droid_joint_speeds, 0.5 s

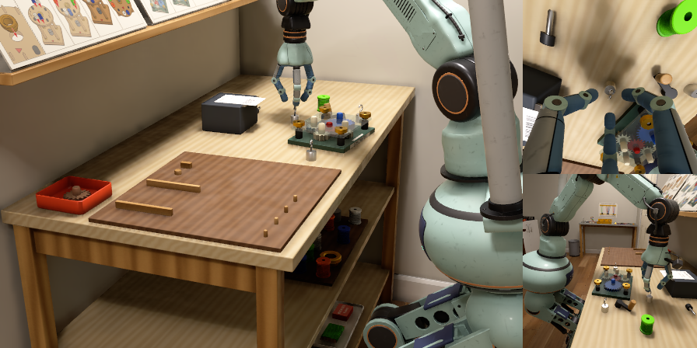R joints 39 33 80 8 58 143, 430 -362 70, 0 0 -100, -99 12 0, 40, tips 0 -28 147, 24 14 147, -24 14 147. Torso joints 155. Base. Camera -100 1387 554, 32 -88 -36, -94 -33 -1

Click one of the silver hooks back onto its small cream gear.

[-0.02, 0.11, 0.06, 0.01, -0.17, -0.01, 0.72, 0.000, 0.000, 0.000, 0.000, 0.000, 0.000, 0.000, 0.000, 0.000, 0.000, 0.000, 0.000, 0.000]
